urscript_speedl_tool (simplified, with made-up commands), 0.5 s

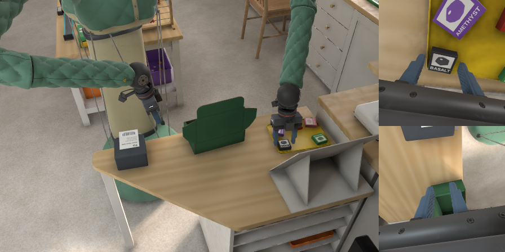R -164 882 982, 20 98 6, -30 0 95, 28. L 333 1038 984, 2 98 -21, 99 0 11, 62. Camera 1068, -3 69 72, 100 5 0

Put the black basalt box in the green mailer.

right: speedl(in_tool([0.000, 0.000, 0.000, 0.00, 0.00, 0.00]), a=5)
right: rq_move(189)
left: speedl(in_tool([0.001, -0.001, 0.006, 0.00, 0.00, 0.00]), a=5)
left: rq_move(165)
